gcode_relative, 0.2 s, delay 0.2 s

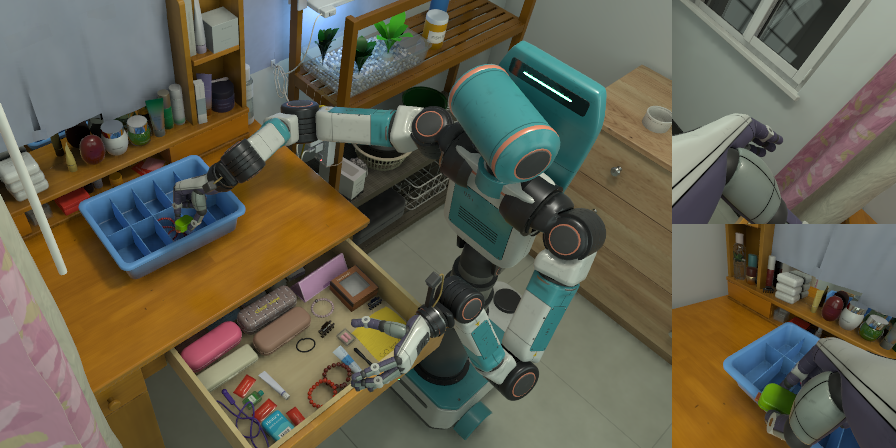R 611 -427 923, 40 15 -91, 27 -96 -4, 6, tips 15 28 122, 15 65 123, 7 32 70, -8 28 64, -17 31 57. L 561 89 996, 70 -67 -26, -68 -73 4, 93, tips 15 10 122, 21 -103 119, 4 -105 123, -13 -106 119, -28 -102 98. Camera 1036 444 1994, -48 -46 -75, -75 66 8

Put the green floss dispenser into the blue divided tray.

T1 G91 G1 X11.6 Y-23.5 Z-4.1 A-1.5 B5.7 C-5.0 S0.0
T2 G91 G1 X-0.2 Y0.2 Z0.0
